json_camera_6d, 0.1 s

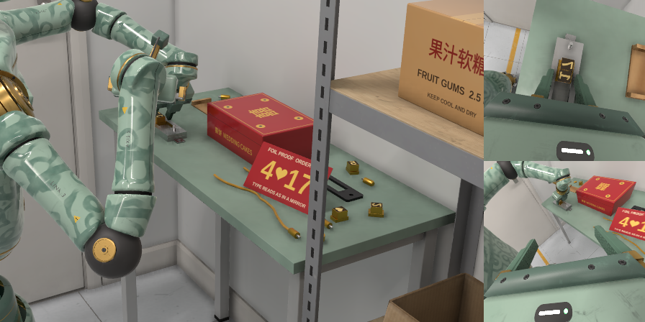R -175 -129 1547, -2 5 100, 99 13 1, 110. L -212 -117 2104, -33 54 78, 85 -19 49, 40. Base. Camera 1581, 2 -91 -40
{"right": {"position": [-0.175, -0.129, 1.547], "rotation": [0.125, -0.991, 0.056, 0.992, 0.126, 0.011], "gripper": 0.110}, "left": {"position": [-0.212, -0.117, 2.104], "rotation": [-0.407, -0.822, 0.397, 0.852, -0.186, 0.489], "gripper": 0.040}, "base": [0.000, 0.000, 0.000]}

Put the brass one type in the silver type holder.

{"right": {"position": [-0.175, -0.127, 1.545], "rotation": [0.127, -0.990, 0.064, 0.992, 0.128, 0.011], "gripper": 0.110}, "left": {"position": [-0.213, -0.119, 2.103], "rotation": [-0.407, -0.822, 0.399, 0.853, -0.185, 0.489], "gripper": 0.040}, "base": [0.000, 0.000, 0.000]}
